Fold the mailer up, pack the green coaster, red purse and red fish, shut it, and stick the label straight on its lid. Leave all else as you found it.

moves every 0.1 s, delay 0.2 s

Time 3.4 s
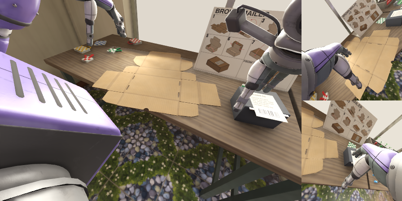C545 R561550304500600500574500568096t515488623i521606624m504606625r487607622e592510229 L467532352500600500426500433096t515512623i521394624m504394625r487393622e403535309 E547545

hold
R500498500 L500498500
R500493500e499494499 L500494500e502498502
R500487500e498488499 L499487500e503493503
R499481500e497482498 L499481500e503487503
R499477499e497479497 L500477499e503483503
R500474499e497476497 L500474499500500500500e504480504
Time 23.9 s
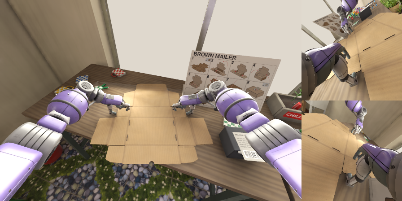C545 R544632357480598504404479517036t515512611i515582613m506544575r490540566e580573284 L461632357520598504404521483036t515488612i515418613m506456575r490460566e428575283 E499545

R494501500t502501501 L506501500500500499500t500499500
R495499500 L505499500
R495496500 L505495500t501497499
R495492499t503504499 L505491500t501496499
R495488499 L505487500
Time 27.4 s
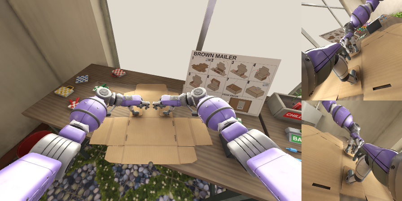C545 R514625354454589508413454516031t516514608i516576609m506543574r490540566e573581280 L491625354545589509413546484033t515488608i516423609m506457575r490460565e436584278 E499545

R522469479498500494500t500499502 L477469478499500506500t501501502
R537483481498500494500t501507501 L463483481498500507500t502493501
R545494485498499494500t501509500 L455495486498500506500t502491501
R548500488499499493500t500506500 L452501487498501506500
R548504489499500493500 L452504488498501506500
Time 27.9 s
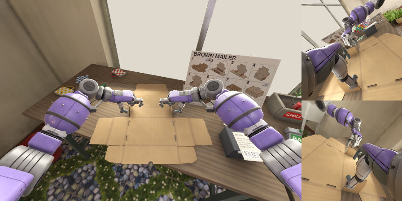C545 R529613344465593506408464517038t515509612i515581612m506543574r490540566e592578272 L476613345535593507408536483038t515491612i515419613m506457575r490460565e419584270 E499545

R549505489498500493500 L451504489499500507500
R550506488498500493500e523487487 L451506489499500507500
R549506489499500494500 L452507489498500507500
R547512490499500495500 L453512489498500505500
R543519491499500497500 L456519490499500503500
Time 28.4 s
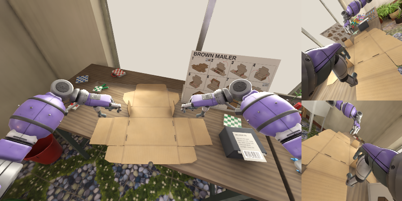C545 R555615338476597505404476517035t515512612i515581612m506543574r490540566e604573264 L450615338524597505404524483036t515488612i515419613m506457575r490460565e407580263 E499545

R527527493 L472527493
R514532496 L486532497500500501500
R504529499 L497529499
R499521500 L501522501
R495513500500500499500 L504513501
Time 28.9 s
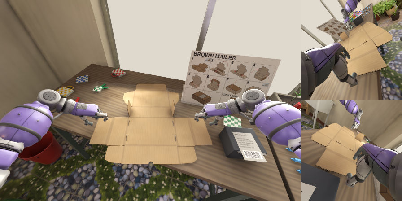C545 R568628335478598504404478517036t515512612i515581612m506543574r490540566e604575261 L437628335521598504404521483036t515488612i515419613m506457575r490460565e405581260 E499545

R493508500 L507507500
R493503500 L508503499
R493503500 L507503499
R495501500 L505501500
R495498500 L504499500
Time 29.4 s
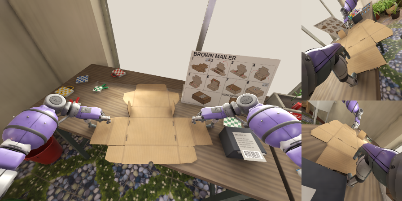C545 R566632336480598504404480518036t514511611i515581612m506543574r490540566e602576262 L439632335520598505404521482037t515489612i515419613m506457575r490460565e407582261 E499545

R496495500t501501500 L504495500t501498500
R496491500 L504491500t501497499
R496487499t502503499 L505487500
R494485499 L506485500t501496498
R492484500t502505499 L509484500e495495500
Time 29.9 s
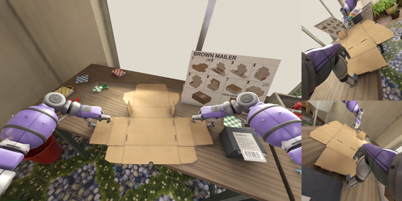C545 R565628335480598504404480517039t514509613i515581612m506543574r490540566e604575261 L440628335520598504404520483038t515491613i515419613m506457575r490460565e406581260 E499545

R489483500 L511483500t501495498
R486482500t501506498e504494501 L514483499
R482483500e503495502 L517484499t501494498
R479485500t501507497 L521485500
R477489500t501507498 L523489500t501494498
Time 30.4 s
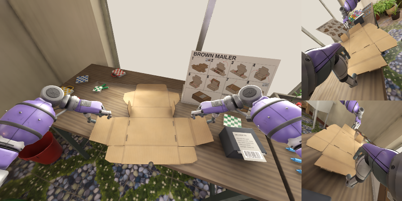C545 R561619336481598504404480517038t515509612i515581612m506543574r490540566e606572261 L444619335519598505404520483037t515490612i515419613m506457575r490460565e403579260 E499545

R476493500t501506498 L523493500t501495499
R478497500t501504500 L521497500
R483500500 L517500500t501498501
R491503500t500501502 L510502500t501499502
R503506500t500500502 L497506500t501500502
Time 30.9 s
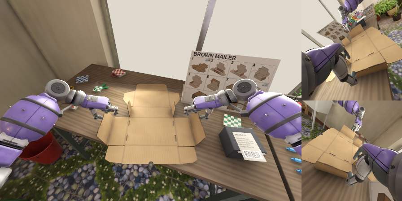C545 R552613335480598504404480517032t516516609i515581612m506543574r490540566e605572263 L453614335520598505404520483032t515485609i515419613m506457575r490460565e405579262 E499545

R514510500t500498503 L486510500t501501503
R520515500t500497503 L480515500t500502503
R520518500t500497504 L480518500t500502503
R518520501t500499503 L482520500t501501503
R515518498t501502502 L485517498
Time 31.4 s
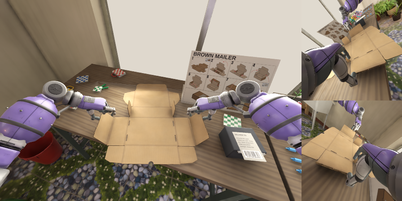C545 R559617335480598504404480518037t515510611i515581612m506543574r490540566e606572261 L446617335520598505404520483037t514489611i515419613m506457575r490460565e404579261 E499545

R512504485 L488504485t501497501
R508490470t501504500 L492490470
R497487461t500501499e525487467 L503488460t500498499
R484494458e521487468 L516495458t500500499
R478499459e517488471 L522500460
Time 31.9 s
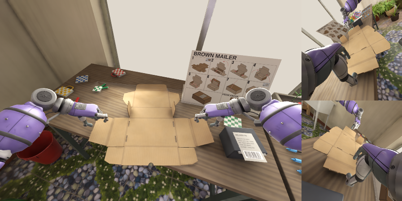C545 R563618325480598504404479517035t516513613i515581612m506543574r490540566e613570251 L442618325520598505404521483035t515488613i515419613m506457575r490460565e397579250 E499545

R477501461 L523501461
R476507463 L524507463
R475514468 L525514468
R478522481 L522522481
R482527492 L518527492
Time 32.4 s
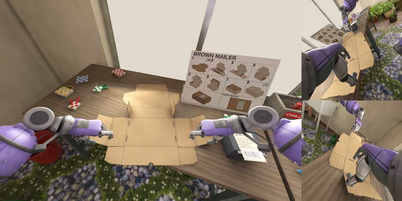C545 R551620305480598504404479517035t515512612i515581612m506543574r490540566e619566239 L454621305520598505404521482035t515488612i515419613m506457575r490460565e393579234 E499545

R488524499 L513525499
R492518500 L508518500
R496509500 L503509500
hold
hold
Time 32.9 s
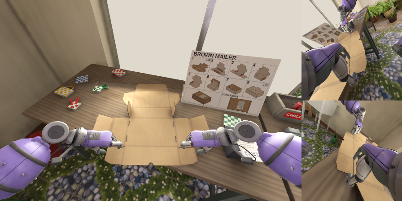C545 R545631303479598504404479517035t515512612i515581612m506543574r490540566e615573239 L460631303520598504404521483035t515488612i515419613m506457575r490460565e397585233 E499545

hold
R498503497 L500505498500501498500
R495506494 L499510496501501497500
R494505495 L501509497501500497500
R494503497 L505503499500500499500
R493502499 L506501500
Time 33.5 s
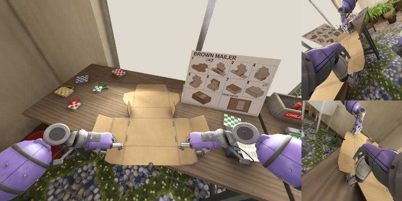C545 R544632301480598504404479517035t514513611i515581612m506543574r490540566e615573238 L460634302523597505404524483035t515488612i515419613m506457575r490460565e398586231 E499545

R493502499t502499500 L506500500
R495500500 L504498501t500499499
R498498500 L502496501
R499494500t501500501 L502493500
R499491500 L502490500
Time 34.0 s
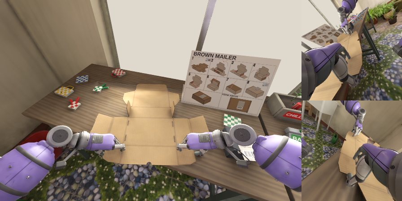C545 R541632301480598504404480517036t515511611i515581612m506543574r490540566e614574239 L463633302524597504404524483036t515488612i515419613m506457575r490460565e399586232 E499545

R498488500 L502487500t499500500
R497486500 L503485500
R495485500 L505483500
R493484500t500502499 L508481499
R490484500 L511481499
